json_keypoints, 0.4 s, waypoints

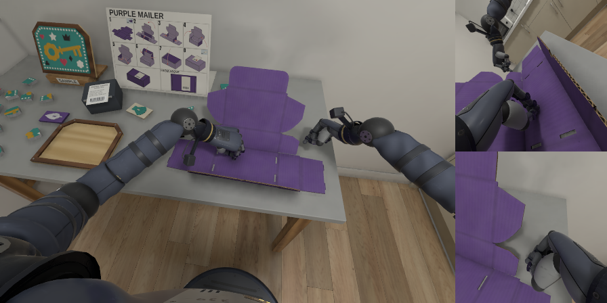R 609 -164 42, -9 51 -85, 99 0 -10, 0, tips 22 44 81, 17 47 124, 6 44 75, -10 40 66, -23 39 60. L 523 70 18, 22 -13 -97, -9 98 -16, 0, tips 14 -41 121, 24 -47 124, 6 -50 125, -10 -41 60, -22 -40 55. Base. Camera 120 13 602, 58 11 -81, 19 -98 0
{"right": {"points": [619.7, -225.7, 144.3, 598.8, -164.3, 42.9, 618.7, -164.2, 40.8], "thumb": [21.5, 43.6, 80.7], "index": [17.3, 46.9, 124.2], "middle": [6.1, 43.7, 74.5], "ring": [-10.4, 39.9, 66.1], "little": [-22.6, 39.1, 60.1]}, "left": {"points": [496.0, 85.8, 134.0, 521.8, 79.5, 16.5, 523.6, 59.9, 19.7], "thumb": [14.0, -41.1, 121.0], "index": [24.1, -46.6, 124.5], "middle": [6.3, -49.7, 125.5], "ring": [-10.0, -41.1, 60.3], "little": [-21.6, -40.0, 54.8]}, "base": [0.0, 0.0, 0.000]}

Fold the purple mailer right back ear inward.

{"right": {"points": [563.0, -192.5, 146.8, 558.8, -132.2, 42.7, 578.8, -132.3, 43.8], "thumb": [21.4, 43.7, 80.6], "index": [16.9, 48.4, 124.6], "middle": [6.4, 43.4, 74.7], "ring": [-10.4, 39.9, 66.0], "little": [-22.4, 38.8, 60.2]}, "left": {"points": [495.3, 87.3, 120.9, 520.3, 82.9, 3.2, 522.1, 62.6, 6.1], "thumb": [15.5, -41.3, 121.0], "index": [25.1, -50.0, 125.6], "middle": [5.8, -48.0, 124.7], "ring": [-10.1, -41.1, 60.2], "little": [-20.7, -40.3, 54.2]}, "base": [0.1, 0.0, 0.000]}
